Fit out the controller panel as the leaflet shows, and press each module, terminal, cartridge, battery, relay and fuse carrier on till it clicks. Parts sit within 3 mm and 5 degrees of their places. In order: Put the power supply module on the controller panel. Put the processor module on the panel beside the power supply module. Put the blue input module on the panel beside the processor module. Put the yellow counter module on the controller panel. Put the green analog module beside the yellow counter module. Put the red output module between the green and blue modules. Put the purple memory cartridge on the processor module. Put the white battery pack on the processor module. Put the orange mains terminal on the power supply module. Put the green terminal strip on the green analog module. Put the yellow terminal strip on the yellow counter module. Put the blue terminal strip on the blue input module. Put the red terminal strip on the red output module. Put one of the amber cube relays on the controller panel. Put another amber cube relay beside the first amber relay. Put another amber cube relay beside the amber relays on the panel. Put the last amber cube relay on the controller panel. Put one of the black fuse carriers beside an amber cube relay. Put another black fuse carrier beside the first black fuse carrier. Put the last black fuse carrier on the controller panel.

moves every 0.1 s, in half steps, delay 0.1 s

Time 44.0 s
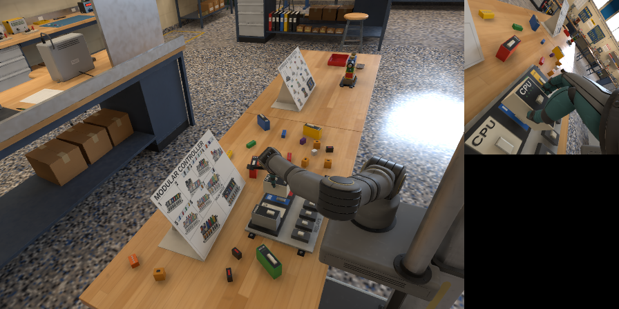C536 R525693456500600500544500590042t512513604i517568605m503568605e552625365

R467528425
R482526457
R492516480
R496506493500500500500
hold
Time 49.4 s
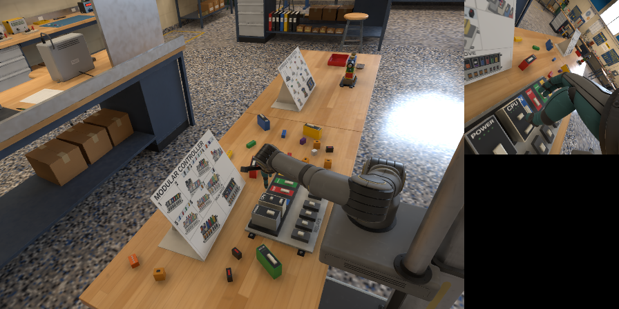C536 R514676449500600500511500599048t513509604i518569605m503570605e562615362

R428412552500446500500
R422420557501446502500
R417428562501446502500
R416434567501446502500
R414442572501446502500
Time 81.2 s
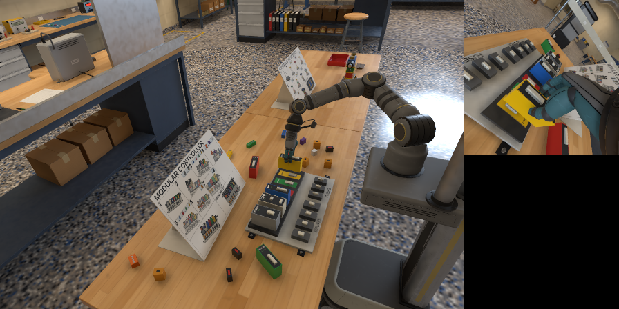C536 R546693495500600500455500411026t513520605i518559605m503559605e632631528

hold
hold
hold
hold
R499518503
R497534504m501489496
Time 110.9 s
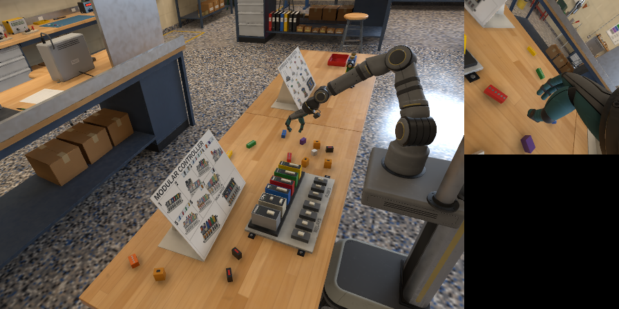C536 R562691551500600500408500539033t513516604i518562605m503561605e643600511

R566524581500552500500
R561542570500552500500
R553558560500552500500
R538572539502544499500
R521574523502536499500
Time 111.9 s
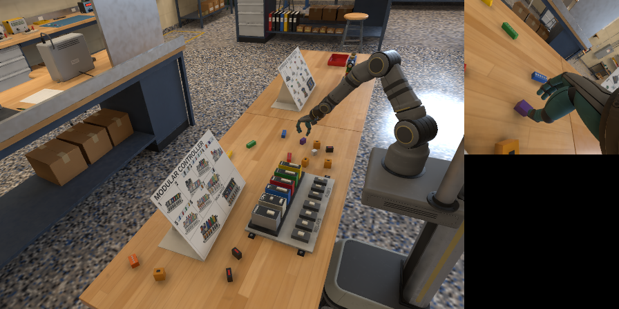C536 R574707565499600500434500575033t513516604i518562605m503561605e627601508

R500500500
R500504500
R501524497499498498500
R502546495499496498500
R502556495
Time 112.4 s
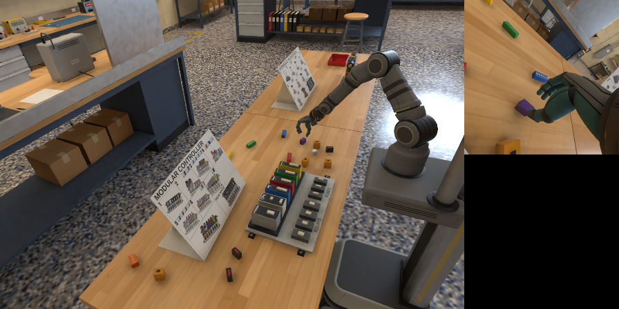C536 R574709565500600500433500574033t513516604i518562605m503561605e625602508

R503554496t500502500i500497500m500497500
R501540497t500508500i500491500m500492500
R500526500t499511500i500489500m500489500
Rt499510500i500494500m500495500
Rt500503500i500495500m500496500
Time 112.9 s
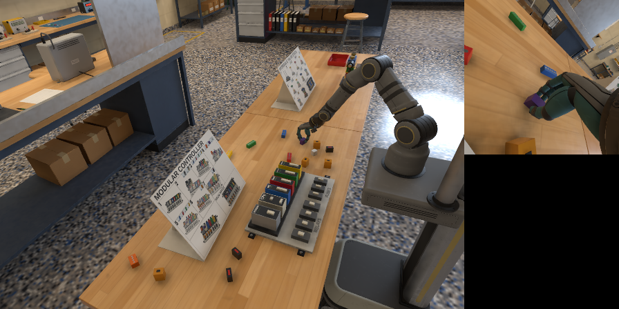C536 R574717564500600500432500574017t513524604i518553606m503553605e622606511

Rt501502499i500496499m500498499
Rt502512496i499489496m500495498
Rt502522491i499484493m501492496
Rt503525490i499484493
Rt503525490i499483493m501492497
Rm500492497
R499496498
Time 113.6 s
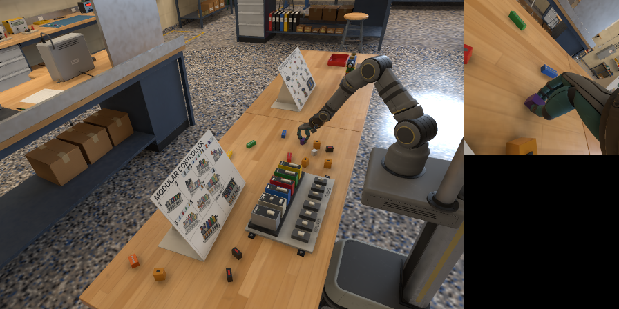C536 R574717564500600500432500574012t513526604i516551605m504551605e622607511

R497470495500498500500
R490440489500496500500
R474414466500492500500
R454404441500490500500
R435412412500488500500
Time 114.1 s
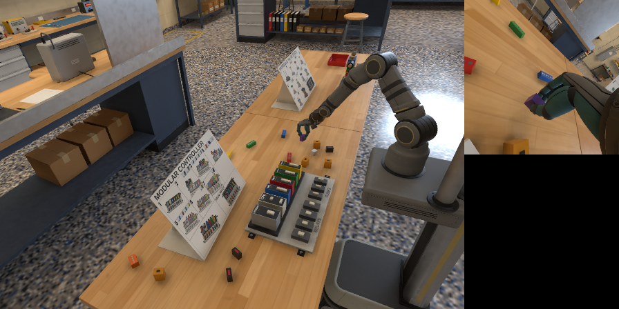C536 R571707560500600500430500572012t514526604i515551605m503550604e625600506

R423424393499488498500t501524490
R419438382499488498500
R419450373498488501500
R422458369498488501500
R423464367498486501500
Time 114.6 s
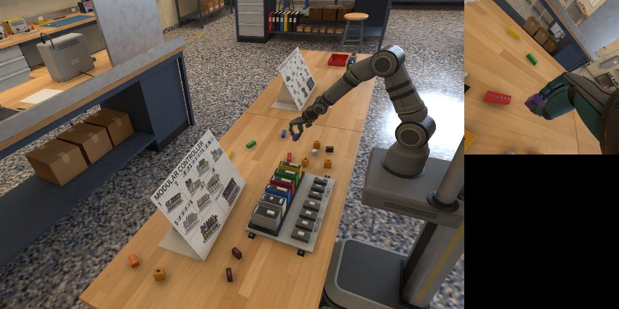C536 R558695540500600500425500566012t513526604i515551605m503550605e621593491

R426468365500486500500
R429472361500486500500
R433476357500488500500
R437480355497488499500e491496417
R440482353497486499500e496500421
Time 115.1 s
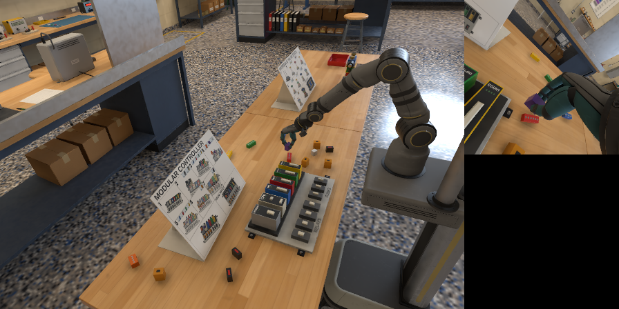C536 R544690511500600500419501559012t513526604i515551605m503550605e616590469

R445484353499486498500e498502427
R450488350500486500500t500524490e500504426
R454490348500486500500
R458492348498488501500
R462492347498488501500
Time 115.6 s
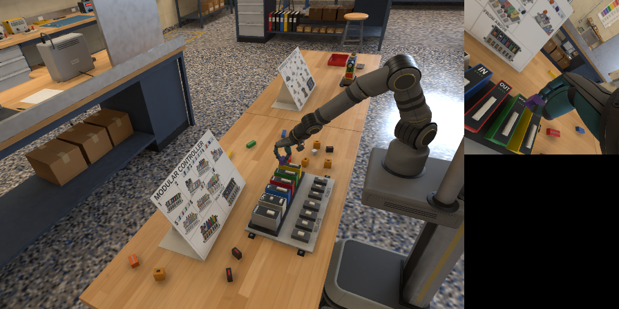C536 R534687482501600499414501552012t512526604i515551605m503551605e616590456

R466494347498488501500
R471496346498486501500
R477500350500486500500
R481506357500488500500
R487518383500490500500
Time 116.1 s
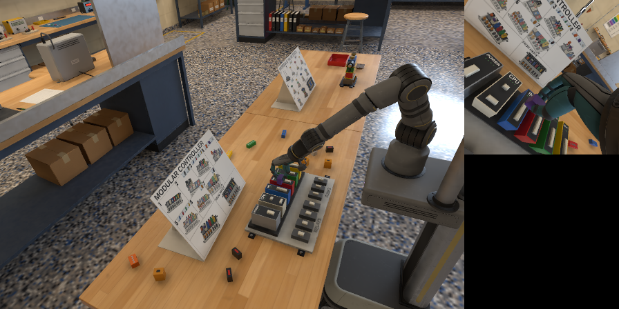C536 R529687456501600499411501545012t511526604i515551605m503551605e617593446

R492528414498492501500
R495526451
R497518477
hold
hold
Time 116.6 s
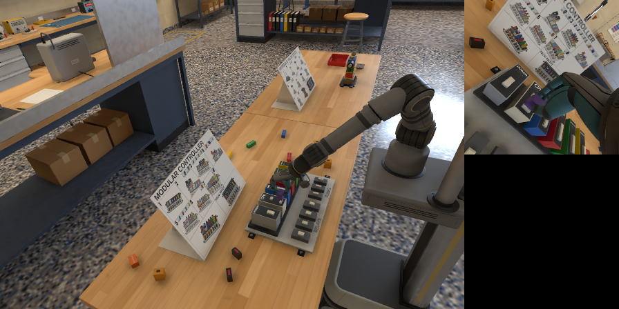C536 R528691441501600499409501541012t511526604i515551605m503551605e616597438

hold
hold
hold
hold
R500496504
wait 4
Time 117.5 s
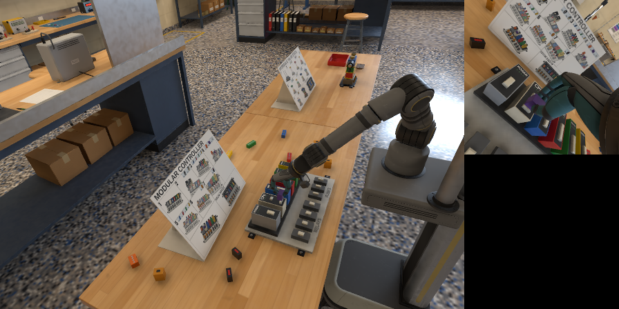C536 R528691441501600498409501541012t511526604i515551605m503551605e616597438

R503508501503500501500
R504518500504500503500
R504524500
R503526501502500504500
R502526504
R501528502
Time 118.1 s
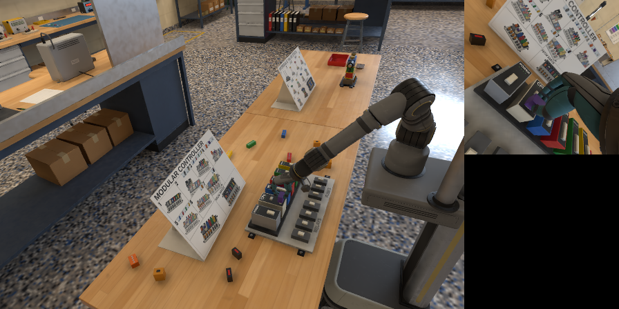C536 R528694441499600500409499541012t511526604i515551605m503551605e616599436

R501530502
R501534502
hold
Rt504524490
hold
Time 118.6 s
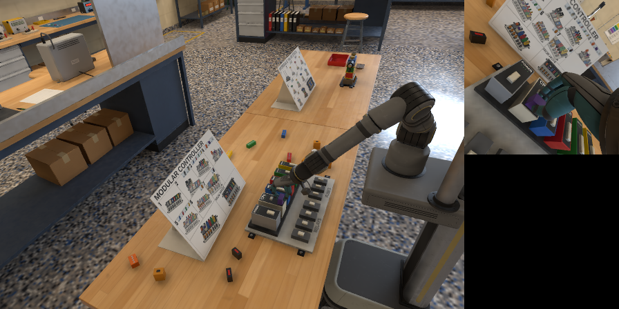C536 R528697441498600500409498541012t511526604i515550605m503551604e614601433

hold
R502508504
R502498504t503519494i501487495m500494498
R502498504t501506499i501495499m500498500
Rt500499500i500501500m500501500
R501500502
R501500502t500499500i499502500m500502500
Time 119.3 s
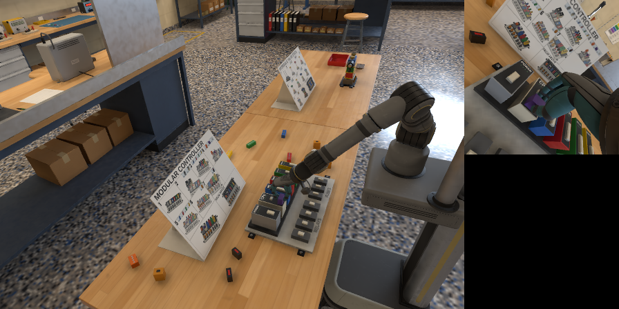C536 R528696441499600500409499541015t512524604i516552605m503552605e615600434

Rt500498500i499502500m500502500
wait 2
R500494504t500498500i501503500m500503500
R499472507500498500500t501493500i502509500m500509500
R498448519500492500500t501492500i502510500m500510500
R497438551500482500500i502507500
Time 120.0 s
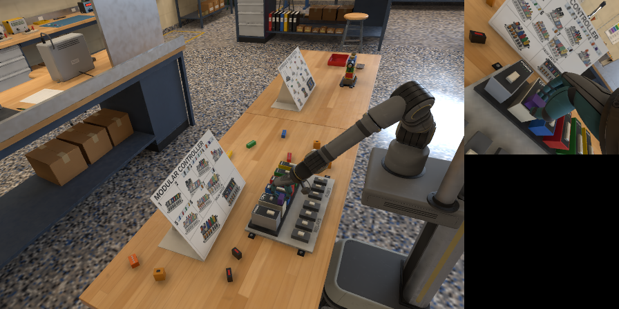C536 R528695442499600500409499541028t512519604i516559605m503560605e616598436

R496442589499470498500
R499456620499462498500
R501466634499458498500
R508474633500460500500
R511480627501462502500t500500501e515482634
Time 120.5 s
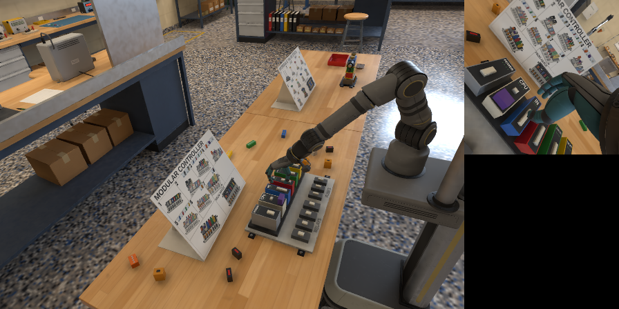C536 R528686459500600500402500521038t512514604i517564605m503565605e616590459

R516484622501464502500e520492627
R523488619501466502500e527500623
R527492619500464500500e531506621
R536494623500462500500
R546496629500458500500
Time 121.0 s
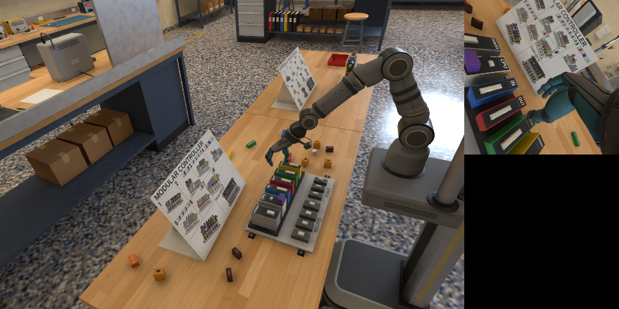C536 R531684482500600500400500498038t512514605i517564605m503565605e620590482

R557500633498456501500
R569502633498456501500
R577506629499456503500
R586510624501456502500
R595516615500458500500
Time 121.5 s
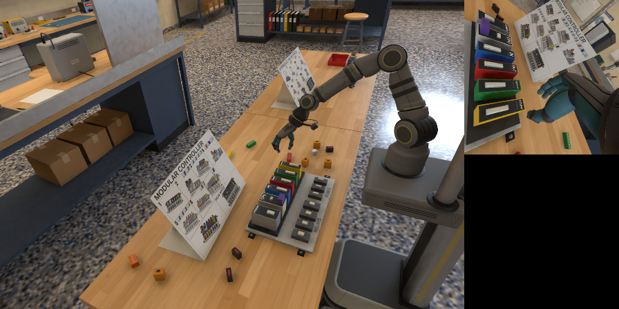C536 R543684506500600500405500470038t512514605i517564605m503565605e632596503

R602520607500462500500
R608526600500472500500
R613532593
R615540585
R617548575
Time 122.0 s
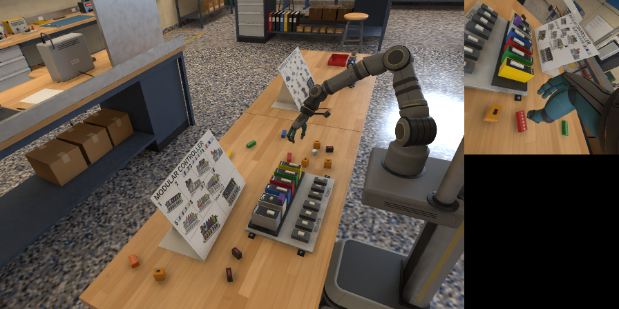C536 R560688525499600500413500451038t512514605i517564605m503565605e642601512

R610560565499498498500
R600570554
R574578539
R548580523
R523562510
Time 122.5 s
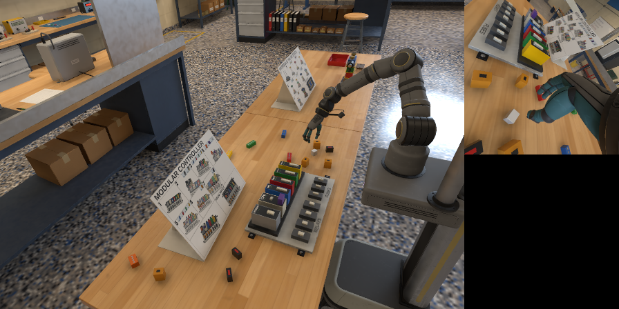C536 R580700538499600500413500450038t512514605i517564605m503565605e653606517

R509538504
hold
hold
hold
hold
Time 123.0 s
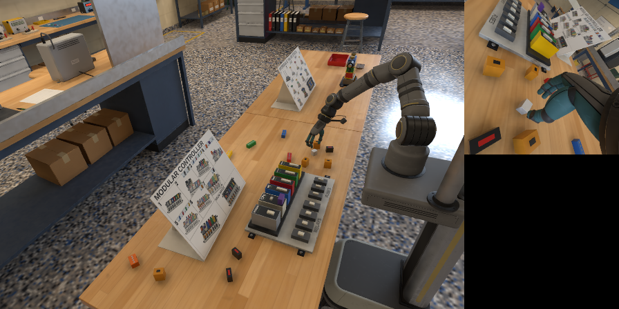C536 R583708539500600500413500450038t512514605i517564605m503565605e653611520

hold
hold
R499500498
R498500496
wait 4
R500522500500504500500
R501544497500506500500
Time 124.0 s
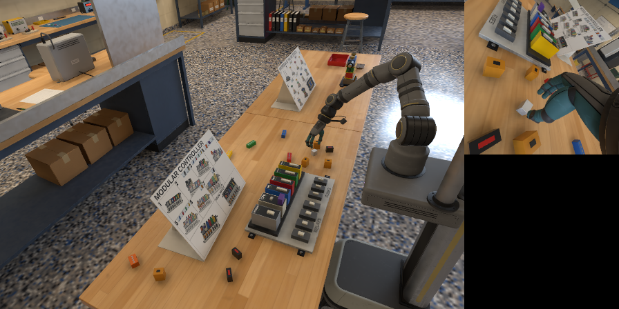C536 R583708539500600500413500450038t512514605i517564605m503565605e653611520

R501556497
R501554497t500504500i500497500m500498501
R500538500t500509500i500492500m500492501
R500526500t500506500i500489500m500489500
Rt500506500i500495500m500494500
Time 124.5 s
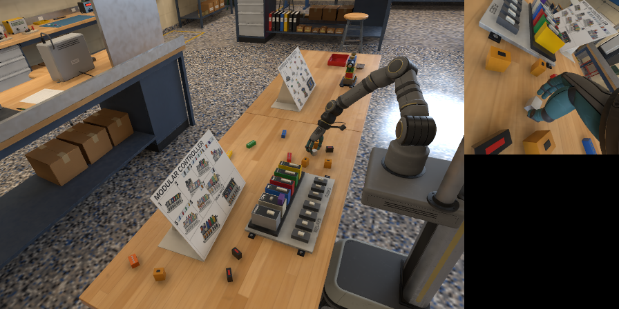C536 R583716538500600500412500452032t512518605i517561605m503562606e653616523

Rt500501500
Rt501511497i500494498m501497499
Rt502521493i500487496m501494497
Rt503527490i500483494m501491496
Rt502525490i499483494
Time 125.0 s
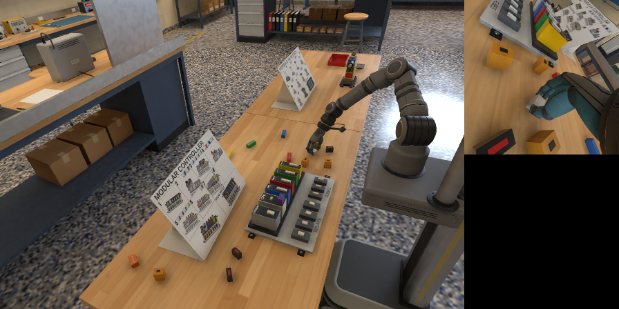C536 R583718538500600500412500452019t513524604i518555605m504556605e653617524

Rm500490496
Rt503525490i499483494
R500494500
R496470497500498500500
R493442490500494500500
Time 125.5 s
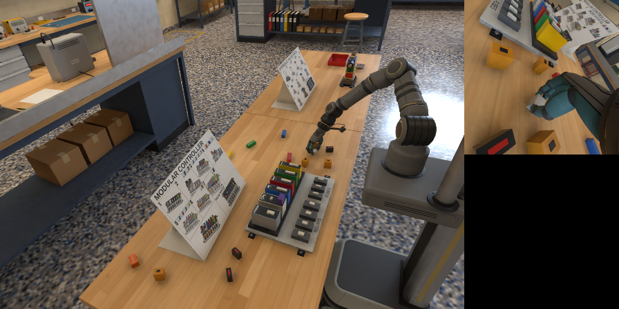C536 R583718538500600500412500452018t513524604i519555605m504556605e653617524

R478416471500488500500
R462406448500484500500
R445410423500482500500
R433422404500480500500
R426436392500478500500
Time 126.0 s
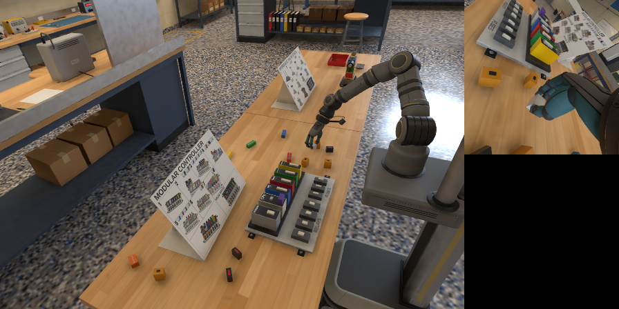C536 R579704532500600501416500446018t513524604i519555605m504556605e651607518

R421446385500478500500
R417456383500478500500
R416464381500478500500
R416470379500478500500
R416474379500478500500
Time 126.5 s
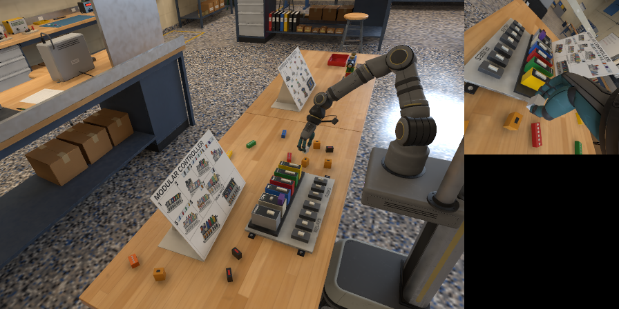C536 R564693511500600501424501435018t513524604i519555605m504556605e643600512

R416476379500478500500
R416480379498478501500
R415482377498478501500
R415486377498478501500
R415488377500478500500
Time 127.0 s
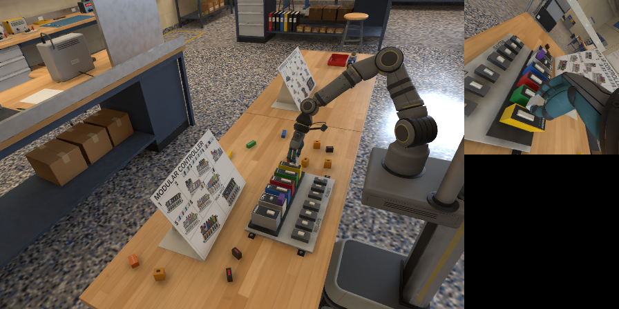C536 R547689485500600501436501423018t513524604i519555605m504556605e625600506

R415490377500478500500
R415494377500480500500
R416496377501480502500
R419500382501480502500
R425504388501480502500t504525490i498482493
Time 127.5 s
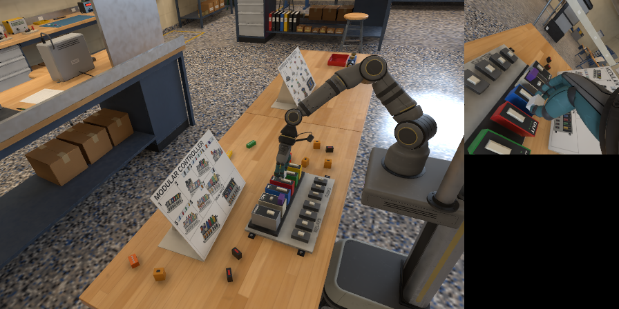C536 R532687463501600501446501416018t513524604i519555605m504555605e611604500

R439516412499484503500
R455528435499488503500
R475526465
R489516483
hold
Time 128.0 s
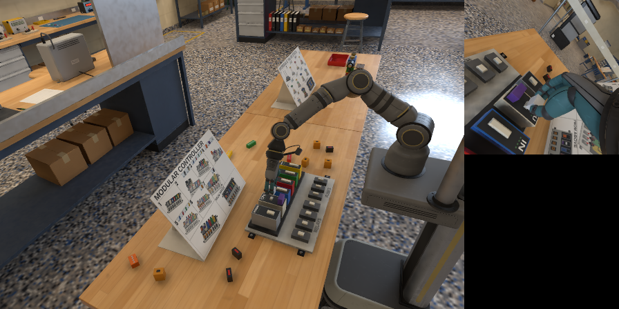C536 R521690446500600501455501411018t514524604i519555605m504555605e598612492

R500502500
hold
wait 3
R501498502
hold
hold
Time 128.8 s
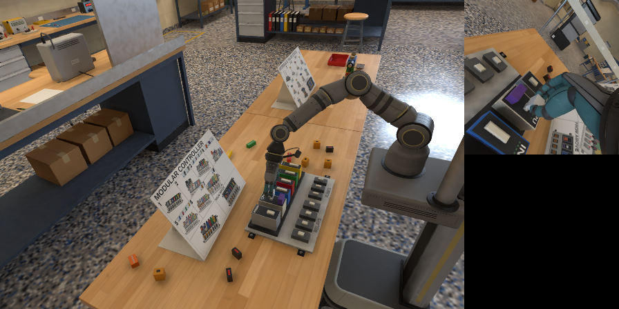C536 R520691445499600501456501410018t514524604i519555605m504555605e598613492

R500506504498498496500
R500514504496496493500
R500522504496494493500
R499526503497496495500
R501526502
R501528502
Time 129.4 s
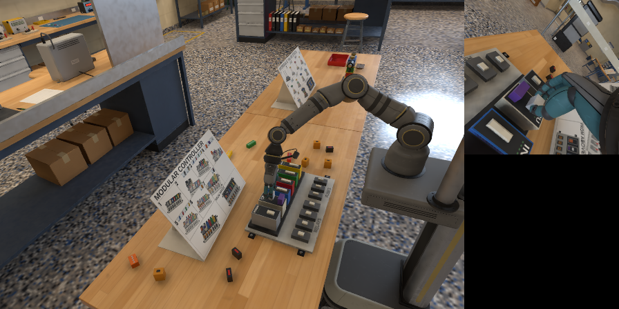C536 R520695446503600499458501409018t514524604i519555605m504555605e596616492

R501530502
R501534502
R499530503m500492498
Rt502526489i498484494
hold
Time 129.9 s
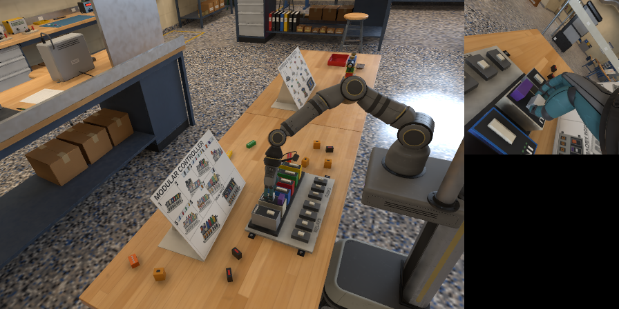C536 R520697446502600499458500409018t514523604i519554605m503554604e595618492

hold
R500522504
hold
R500518504
R499508503
R499496503t502520493i500488496m500494498
R499494503t500507498i500496499m500498499
Rt500499500i500501500m500501500
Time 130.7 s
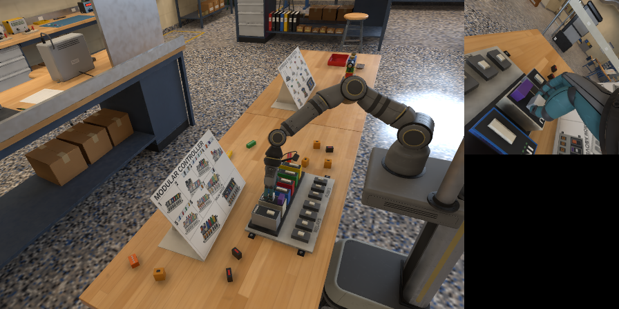C536 R520697446503600499458501409019t513523604i517555605m503555605e595617492

Rt500499500
Rt500499500i500501500m500502500
Rt500498500i500502500m500502500
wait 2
R501496502t500497500i500503500m500503500
R501478502500504500500t500492500i500509500m500509500
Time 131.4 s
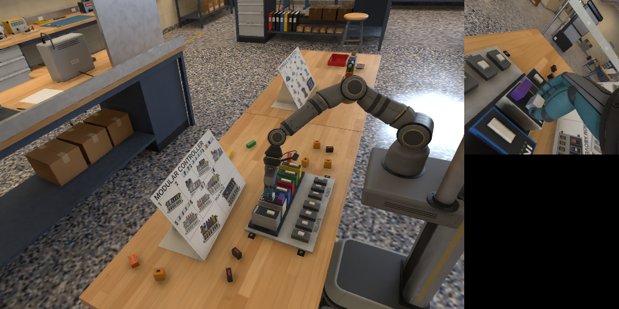C536 R520696446503600500458501409026t513519604i517558605m503558605e595617492

R502458504500510500500t500487500i500514500m500514500
R504448507498524501500
R506450512498536501500
R506456517500544500500
R507460519500548500500
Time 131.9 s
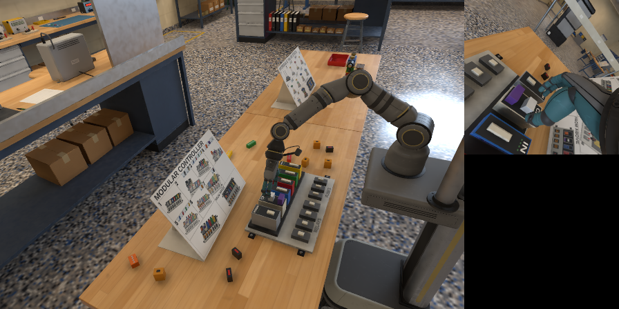C536 R521688447502600499444500417053t513507604i517572605m503572605e600609491

R506460520500548500500
R506462521500548500500
R506462521500548500500
R508462520501550502500
R508462520501550502500
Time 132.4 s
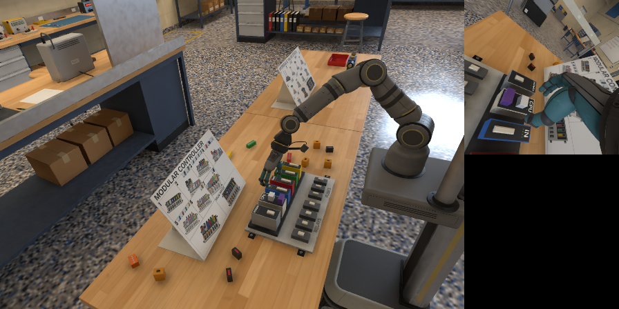C536 R522681451502600498421500439053t513506604i517572605m503572605e608599486

R507462523501550502500
R506462521500548500500
R507462523500548500500
R506462521500548500500
R506460521502550499500
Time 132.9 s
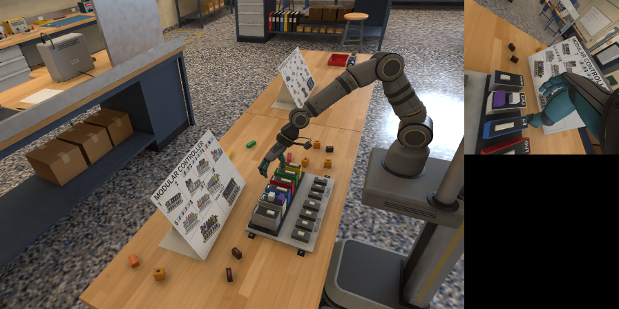C536 R523675454501600498406500465053t513506604i517572605m503572605e614592479

R506460521502550499500
R506462521500548500500
R506472515501534502500
R503482510501520502500
hold
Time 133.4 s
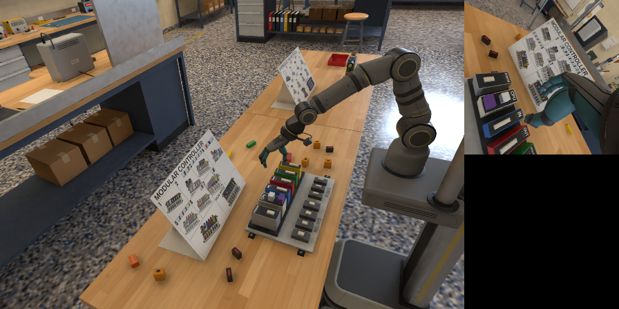C536 R524668458500600498400500495053t513506604i517572605m503572605e621587469

hold
hold
hold
R501500502
B502504500
B505510500
